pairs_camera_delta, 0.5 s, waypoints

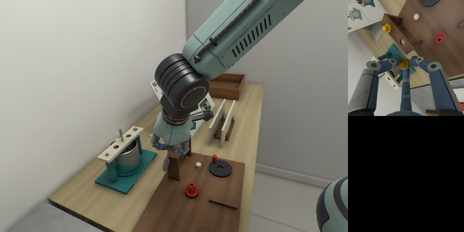R -12 81 534, -10 55 83, -19 80 -56, 19, tips 0 -21 146, 14 8 146, -13 8 146. Base. Camera 498, -6 -88 -48

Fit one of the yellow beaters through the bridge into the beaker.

position x=-26 y=-25 z=-2 rotation rx=-7.3 ry=+29.2 rz=+31.6 grip=-15 thumb thumb_x=+0 thumb_y=+6 thumb_z=-2 index index_x=-8 index_y=-5 index_z=-4 middle middle_x=+8 middle_y=-5 middle_z=-4 | base forward=+0 left=+0 turn_left=+0.0
